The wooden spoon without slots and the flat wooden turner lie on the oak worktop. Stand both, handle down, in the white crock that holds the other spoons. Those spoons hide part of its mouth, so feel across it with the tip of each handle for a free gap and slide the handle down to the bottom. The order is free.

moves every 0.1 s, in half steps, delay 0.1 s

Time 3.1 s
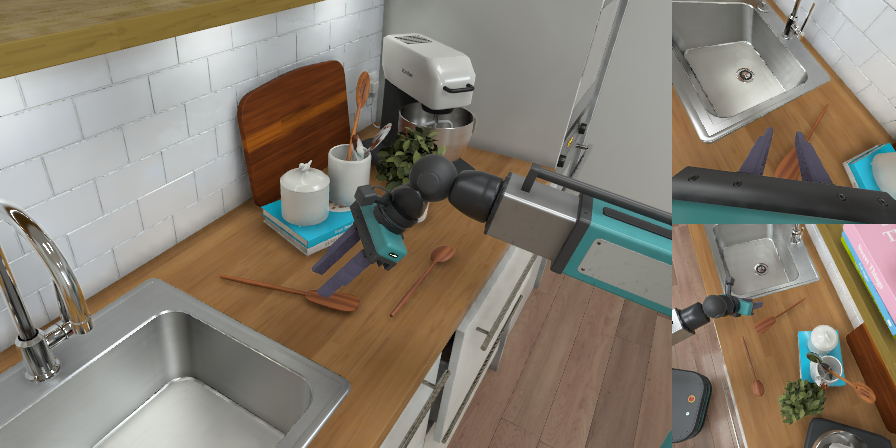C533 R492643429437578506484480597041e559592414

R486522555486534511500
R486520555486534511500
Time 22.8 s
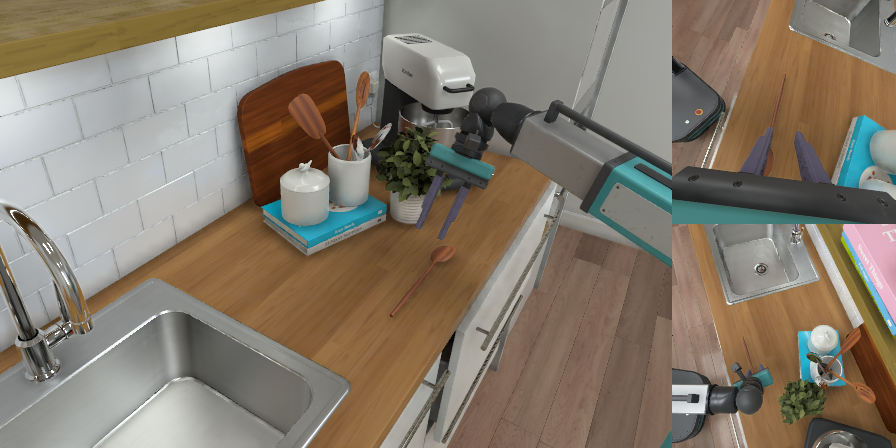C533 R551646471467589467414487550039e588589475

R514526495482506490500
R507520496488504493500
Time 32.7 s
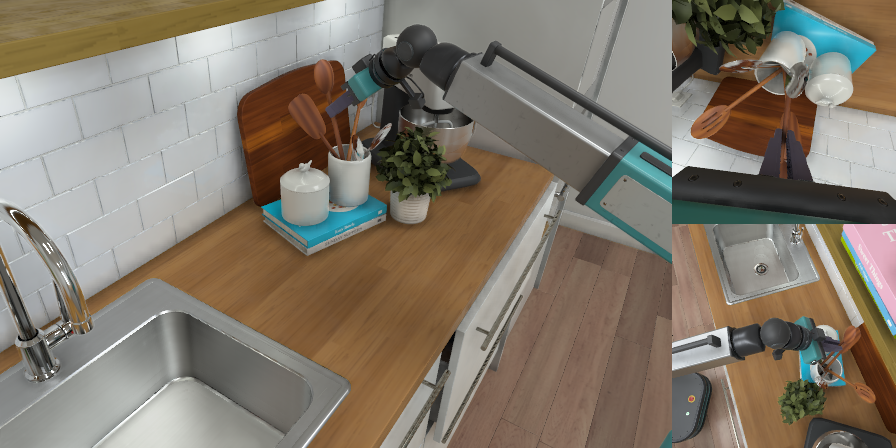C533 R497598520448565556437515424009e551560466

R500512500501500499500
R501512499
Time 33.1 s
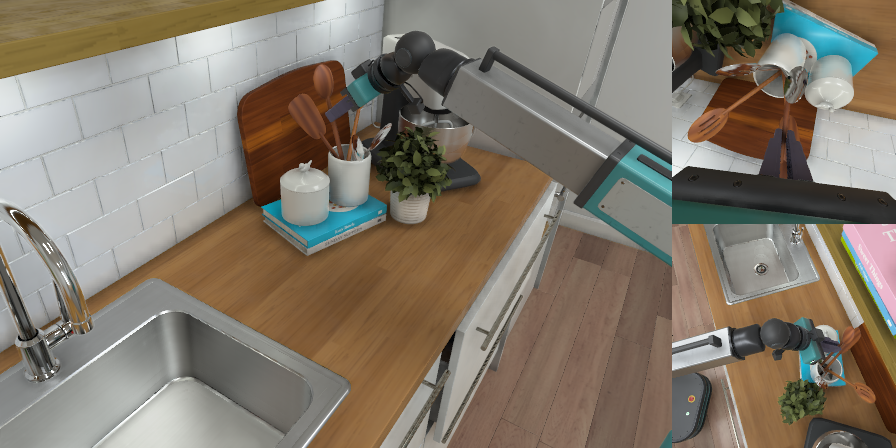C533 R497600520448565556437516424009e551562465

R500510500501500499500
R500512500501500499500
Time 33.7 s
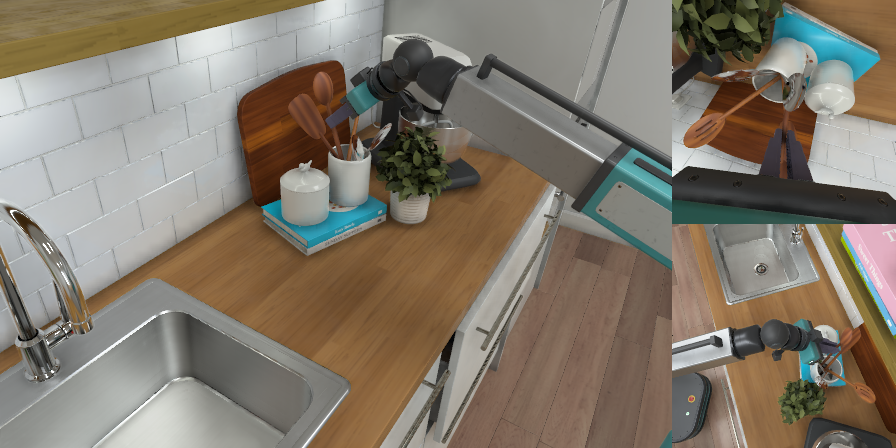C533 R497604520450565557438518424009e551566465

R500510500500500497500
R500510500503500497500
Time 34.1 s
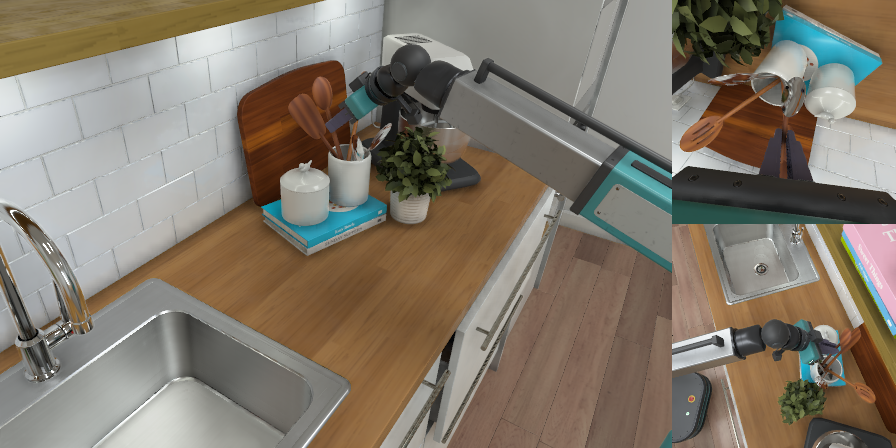C533 R497607520451565558438520424009e550568464

R499510501
R499512501501500499500
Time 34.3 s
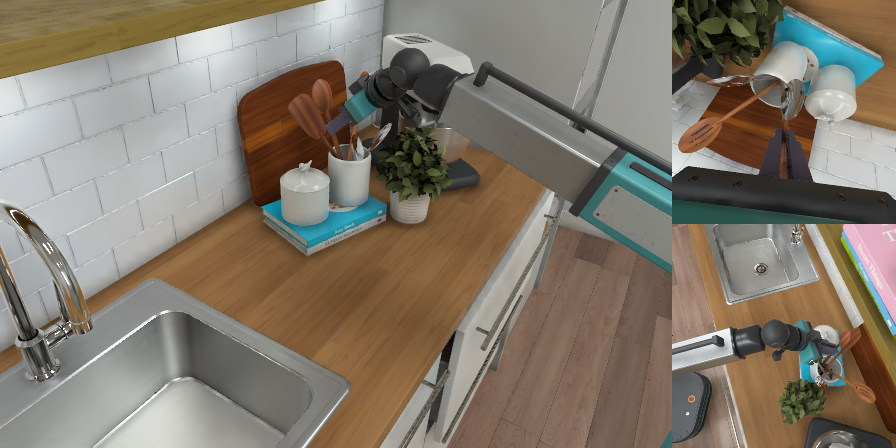C533 R497608520451565558438521424009e550568464

R501512501503500497500
R501512501
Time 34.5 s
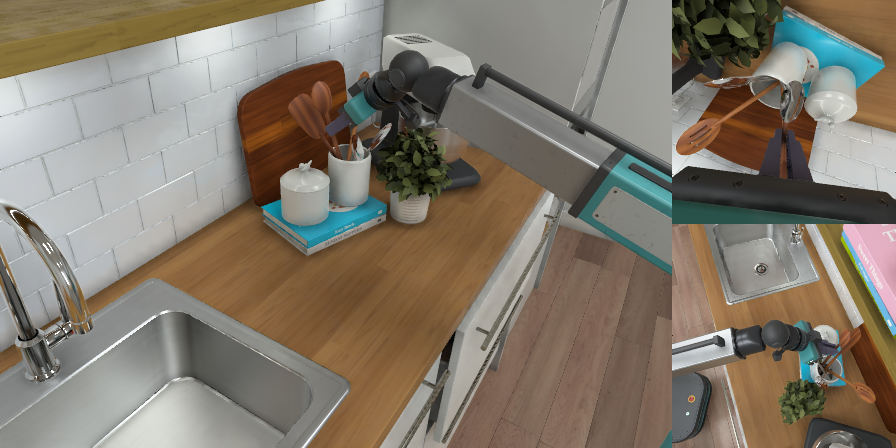C533 R497609520452565558438522424009e549570464

R501512501500500497500
R500512503
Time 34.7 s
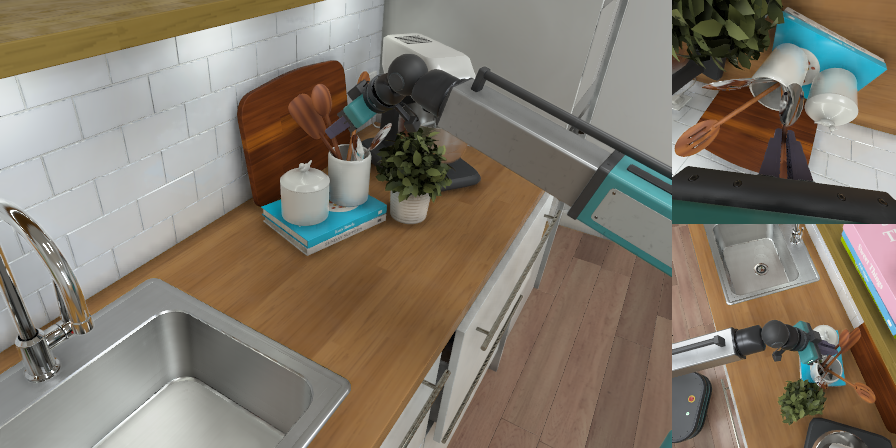C533 R497610521452565559438523424009e549571464

R500510503501500499500
R500510503503502497500
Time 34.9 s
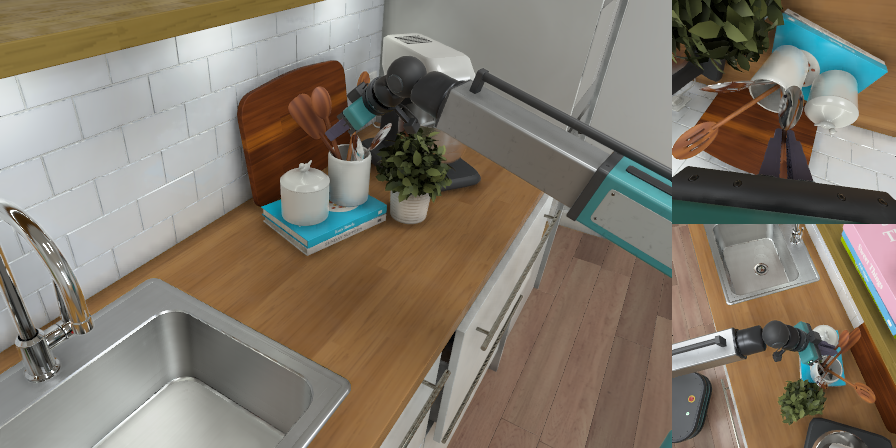C533 R497612521453566559439523424009e549572464

R500510500
R500510500500500497500
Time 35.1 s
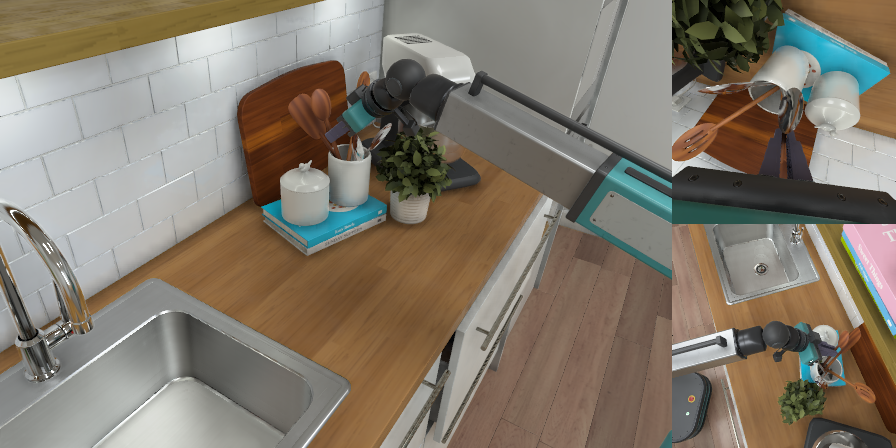C533 R497613521454566560438525425009e548573464

R500510503
R500508503
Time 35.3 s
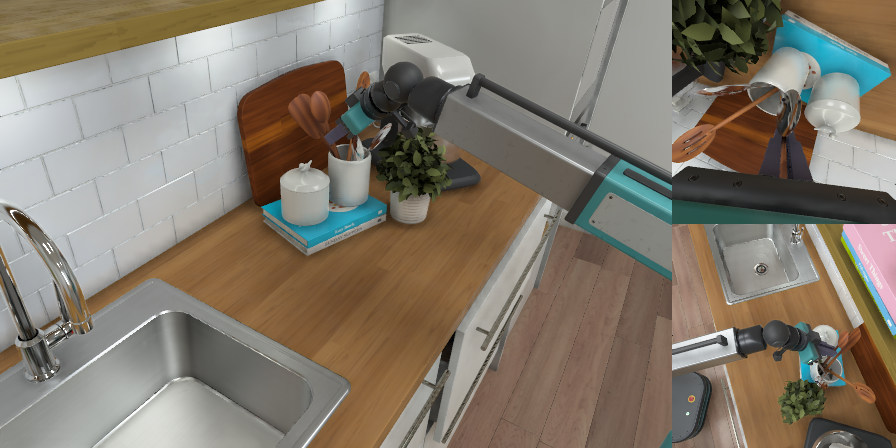C533 R497614521454566560439525425009e548573464

R501508501
R501508499
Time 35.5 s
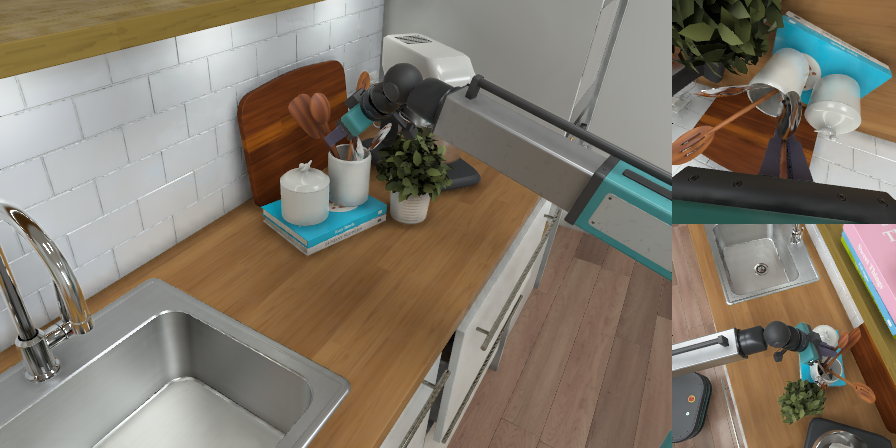C533 R497615521454566560439525425009e548574464

R500500500
hold
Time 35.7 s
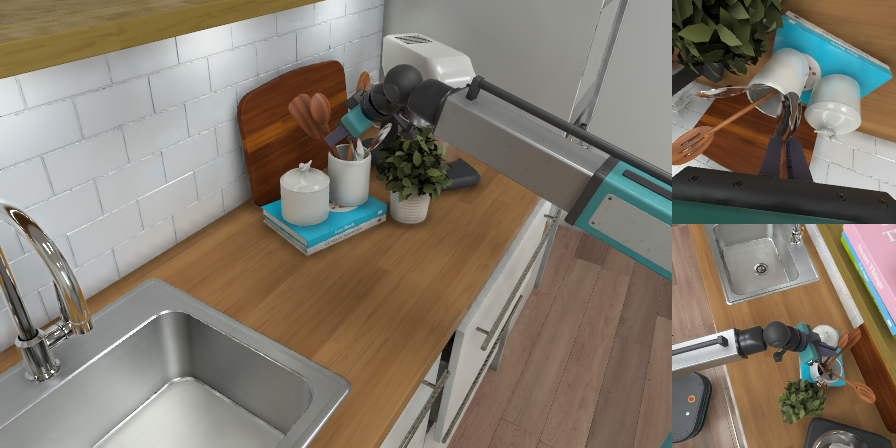C533 R497615521454566560439525425009e548574464

hold
hold
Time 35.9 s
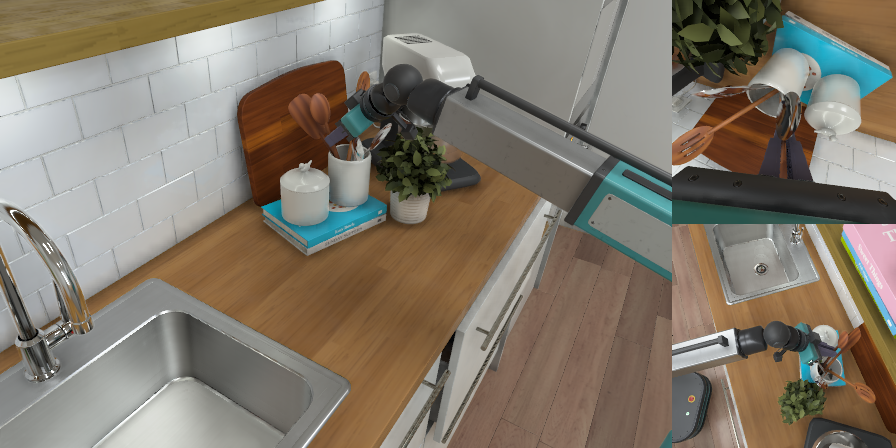C533 R497615521454566560439525425009e548574464

hold
hold
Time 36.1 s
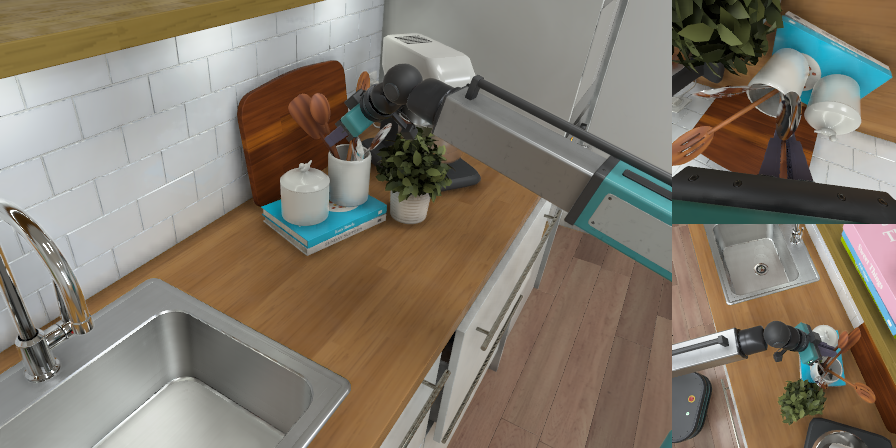C533 R497615521454566560439525425009e548574464

R500500500500500500520
hold
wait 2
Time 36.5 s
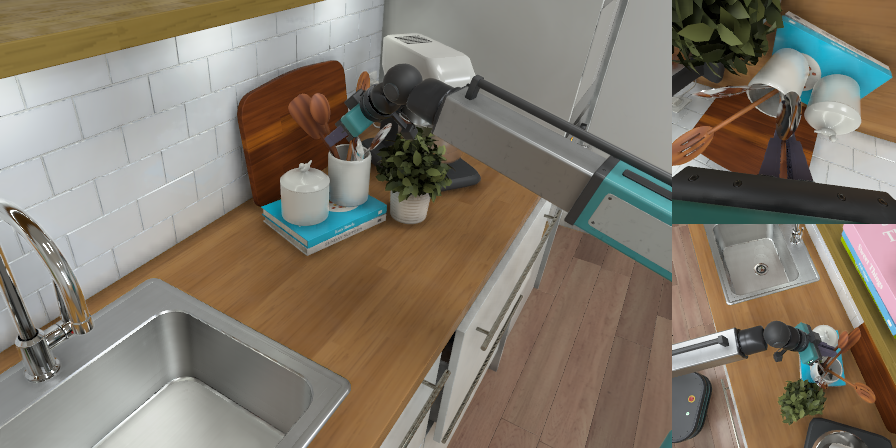C533 R497615521454566560439525425027e548574464

hold
R507492493
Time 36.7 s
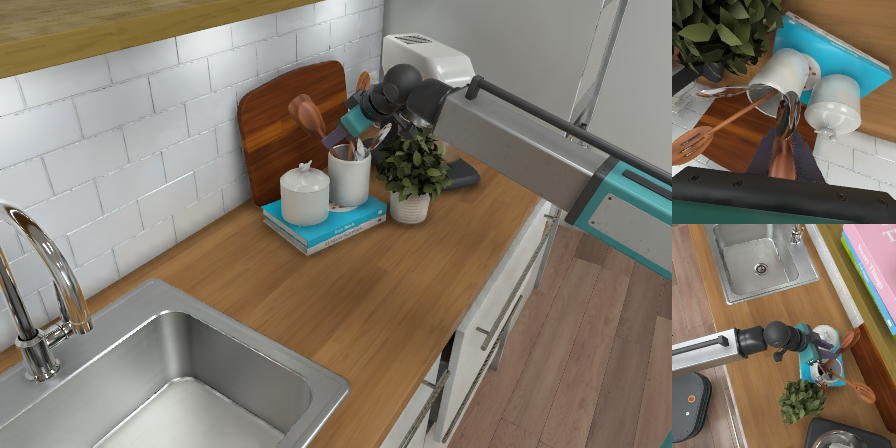C533 R497615521454566560439525425029e548574464

R516480482
R525464468
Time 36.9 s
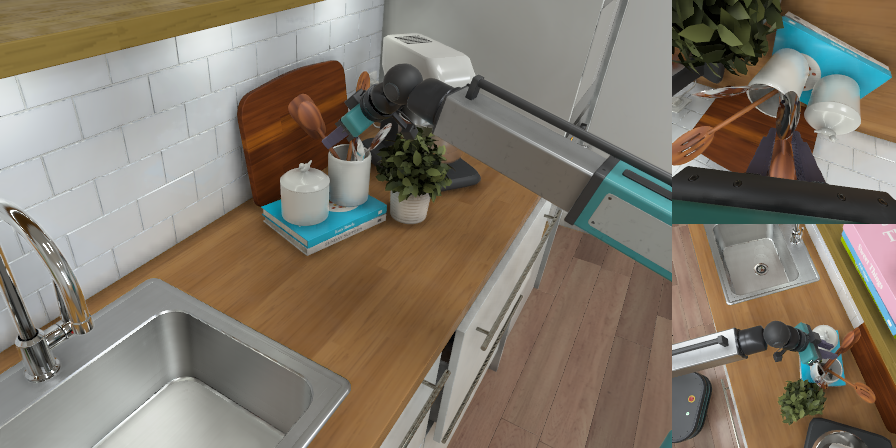C533 R498614520454566560439525425029e549572462

R531450457500500500540
R538442447
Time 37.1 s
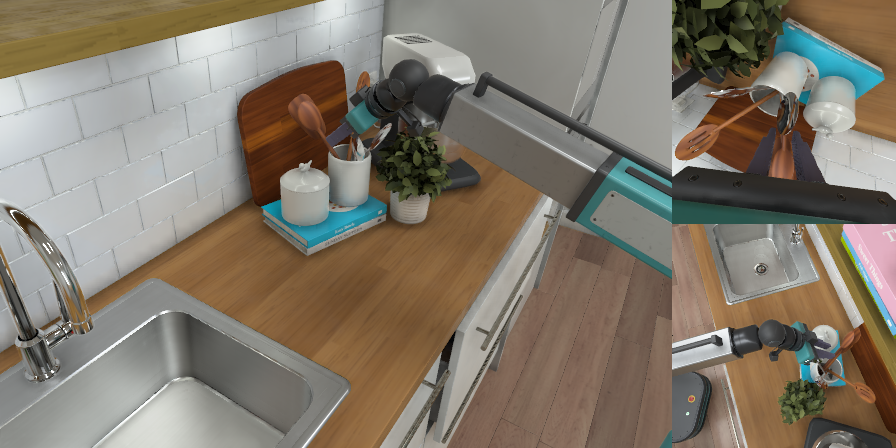C533 R501609516454566560439525425029e553568458

R544434439500500500540
R546432438500500500540
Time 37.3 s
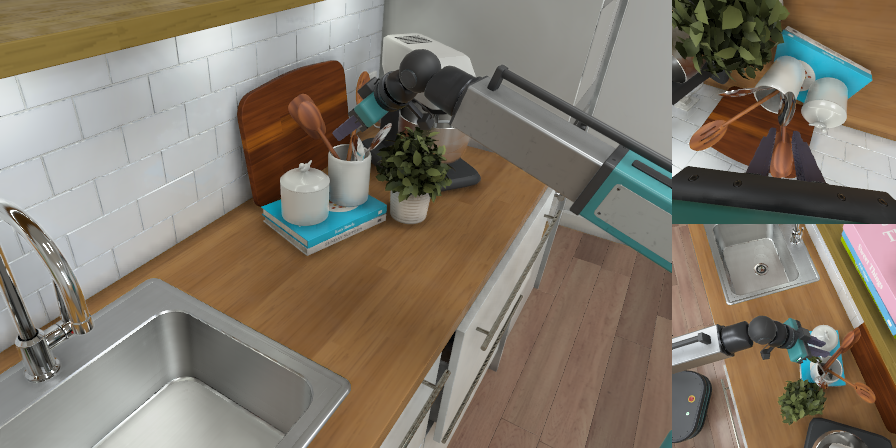C533 R506603511454566560439525425029e557562452

R543436441500500500540
R535448453500500500540
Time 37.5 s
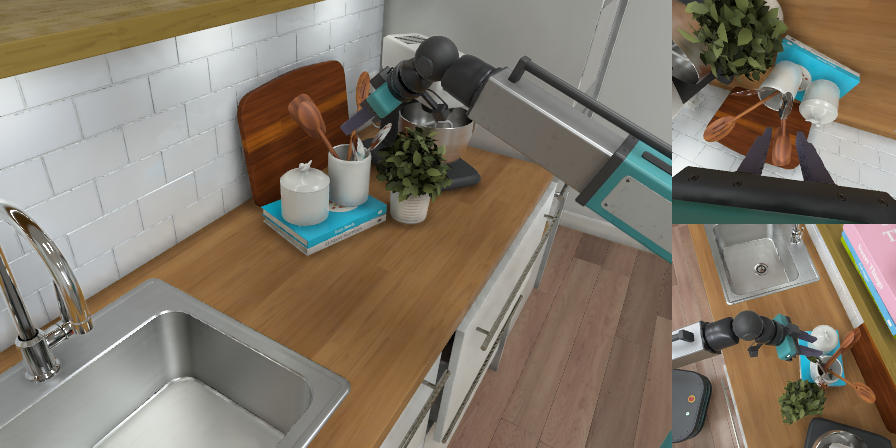C533 R510595504454566560439525425065e562557446

R527462467500500500540
R515478481500500500535
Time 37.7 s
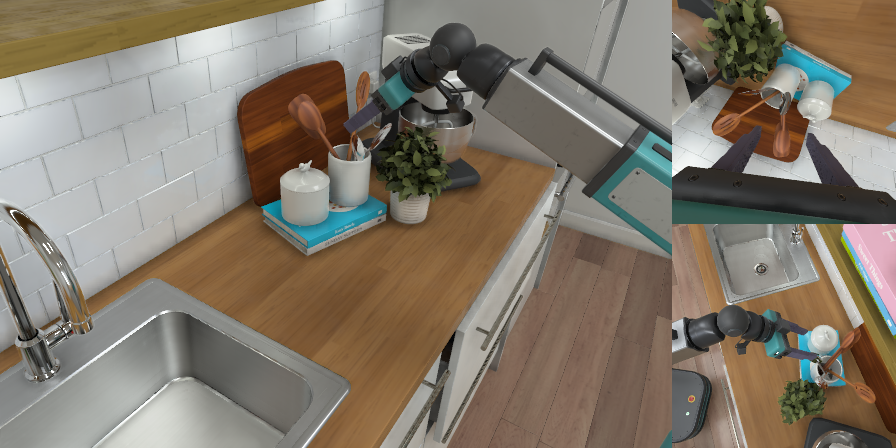C533 R514590499454566560439525425103e565553443

R506490492
hold
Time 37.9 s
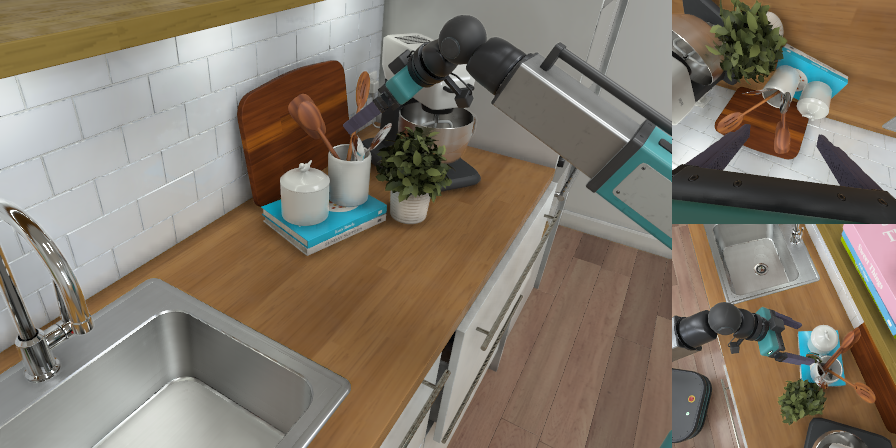C533 R516588497454566560439525425128e566552442

hold
hold
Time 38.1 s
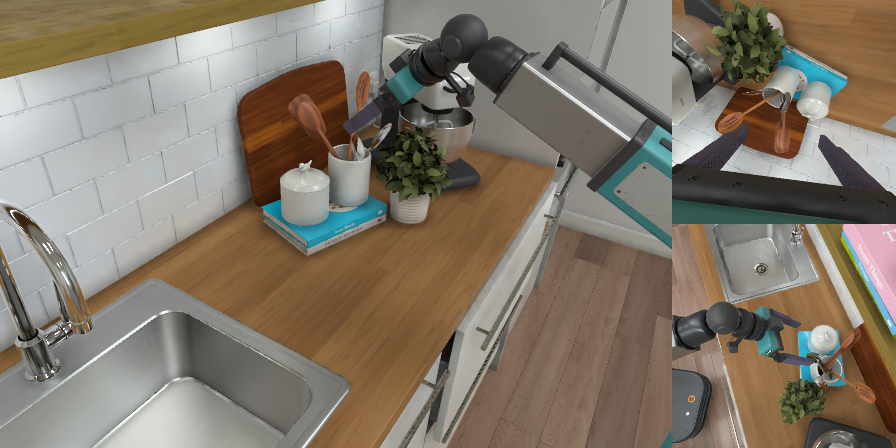C533 R516588497454566560439525425128e566552442

hold
hold
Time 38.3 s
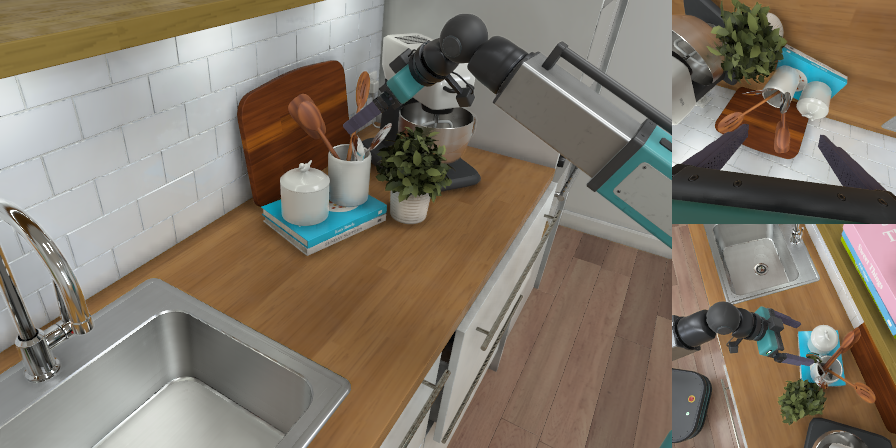C533 R516588497454566560439525425128e566552442

hold
hold
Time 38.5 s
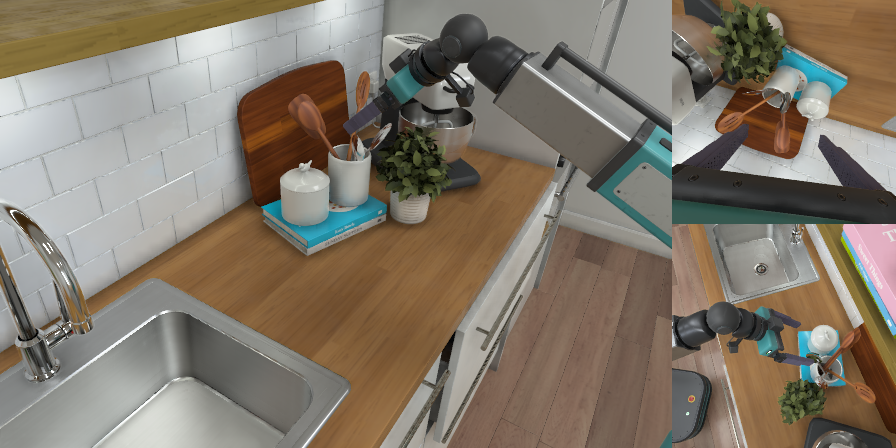C533 R516588497454566560439525425128e566552442

hold
hold
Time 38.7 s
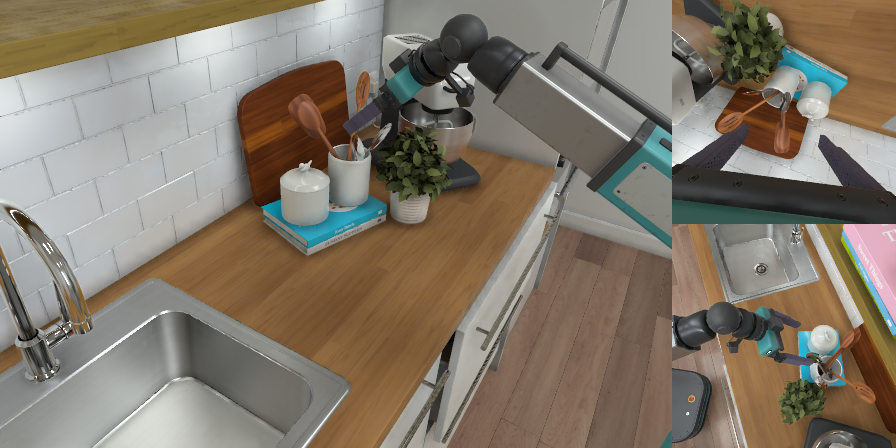C533 R516588497454566560439525425128e566552442

done
